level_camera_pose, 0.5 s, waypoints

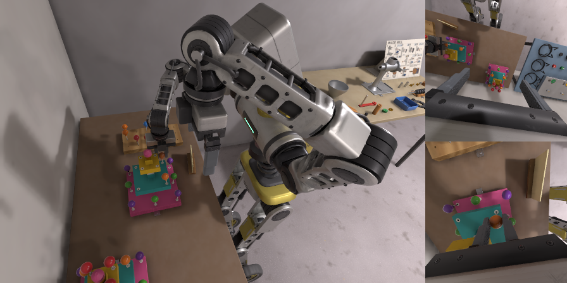R -146 794 685, -2 100 4, 96 1 30, 26. L 6 356 337, 0 100 0, 30 0 -96, 110. Base. Camera 962, 6 71 70, 100 -9 0
R463698421498600504596501530026 L502589334500600500530500404110 B500500500

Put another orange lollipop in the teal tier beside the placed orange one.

R463699421497600505596501529036
